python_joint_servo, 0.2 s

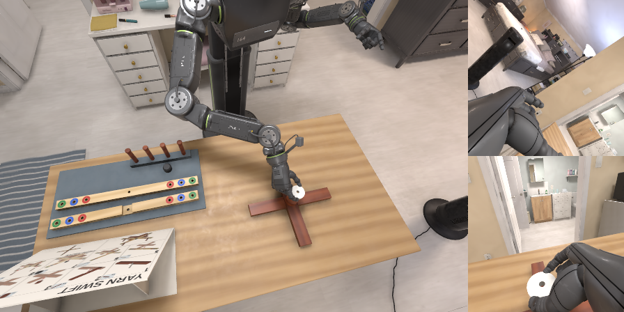R joints 55 35 -65 87 15 -57 121, 686 -151 115, 51 49 -70, 70 -72 1, 23, tips 13 15 104, 13 63 105, 5 38 53, -9 36 47, -19 35 43. L joints -37 19 55 139 91 -44 63, 352 367 268, 67 -74 3, -74 -65 19, 61, tips 13 11 103, 13 -89 104, 5 -37 62, -8 -34 56, -18 -33 50. Torso joints 739. Base. Camera 799 -442 767, -43 23 -88, 45 89 1
right.servo_j([0.965, 0.609, -1.135, 1.513, 0.257, -0.995, 2.107])
right.gripper.move(0.023)
right.move_thumb(0.013, 0.015, 0.104)
right.move_index(0.013, 0.063, 0.105)
right.move_middle(0.005, 0.038, 0.053)
right.move_ring(-0.009, 0.036, 0.047)
right.move_little(-0.019, 0.035, 0.043)
left.servo_j([-0.646, 0.339, 0.964, 2.433, 1.590, -0.769, 1.103])
left.gripper.move(0.061)
left.move_thumb(0.013, 0.011, 0.103)
left.move_index(0.013, -0.089, 0.104)
left.move_middle(0.005, -0.037, 0.062)
left.move_ring(-0.008, -0.034, 0.056)
left.move_little(-0.018, -0.033, 0.050)
torso.move(0.739)
base.move(0.000, 0.000, 0.000)

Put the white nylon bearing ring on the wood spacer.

right.servo_j([0.960, 0.599, -1.136, 1.498, 0.244, -0.987, 2.113])
right.gripper.move(0.008)
right.move_thumb(0.014, 0.025, 0.103)
right.move_index(0.014, 0.053, 0.104)
right.move_middle(0.005, 0.038, 0.052)
right.move_ring(-0.009, 0.036, 0.048)
right.move_little(-0.018, 0.035, 0.043)
left.servo_j([-0.646, 0.339, 0.964, 2.433, 1.591, -0.769, 1.102])
left.gripper.move(0.060)
left.move_thumb(0.013, 0.010, 0.103)
left.move_ring(-0.008, -0.034, 0.055)
left.move_little(-0.018, -0.032, 0.050)
